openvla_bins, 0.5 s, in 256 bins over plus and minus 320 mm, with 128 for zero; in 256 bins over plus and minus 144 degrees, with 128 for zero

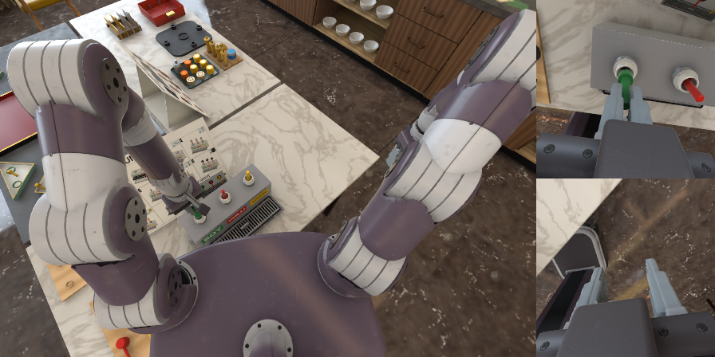R 394 -53 732, 0 47 88, 99 -14 8, 48. L -225 89 737, 0 47 88, 76 -58 31, 11. Base. Camera 1693, 0 -46 -89

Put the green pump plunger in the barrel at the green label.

128 128 128 128 128 128 132 128 135 141 128 128 128 22 128 128 128
